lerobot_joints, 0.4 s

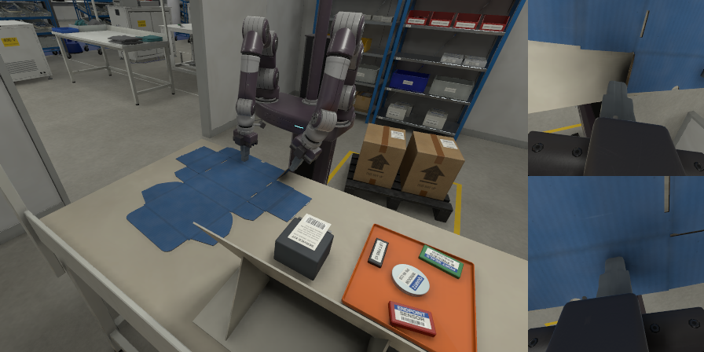R joints -25 19 39 105 -2 18 26, 351 -56 15, 1 -1 -100, 1 -100 1, 0. L joints 16 11 35 112 40 34 -51, 350 188 73, 1 -37 -93, 0 -93 37, 0. Torso joints 674. Base. Camera 1081 607 592, -66 -50 -56, -63 78 4
{"right_j1.pos": -24.6, "right_j2.pos": 18.6, "right_j3.pos": 38.8, "right_j4.pos": 104.6, "right_j5.pos": -1.5, "right_j6.pos": 18.0, "right_j7.pos": 25.7, "right_grip.pos": 0, "left_j1.pos": 15.7, "left_j2.pos": 10.8, "left_j3.pos": 35.1, "left_j4.pos": 112.4, "left_j5.pos": 40.0, "left_j6.pos": 34.2, "left_j7.pos": -51.4, "left_grip.pos": 0, "t1.pos": 674.3, "forward.pos": 0.0, "left.pos": 0.0, "turn_left.pos": 0.0}

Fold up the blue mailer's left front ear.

{"right_j1.pos": -24.7, "right_j2.pos": 19.1, "right_j3.pos": 39.1, "right_j4.pos": 104.4, "right_j5.pos": -0.4, "right_j6.pos": 17.3, "right_j7.pos": 24.8, "right_grip.pos": 0, "left_j1.pos": 4.5, "left_j2.pos": 9.6, "left_j3.pos": 36.0, "left_j4.pos": 114.1, "left_j5.pos": 45.1, "left_j6.pos": 29.4, "left_j7.pos": -45.8, "left_grip.pos": 0, "t1.pos": 673.4, "forward.pos": 0.0, "left.pos": 0.0, "turn_left.pos": 0.0}
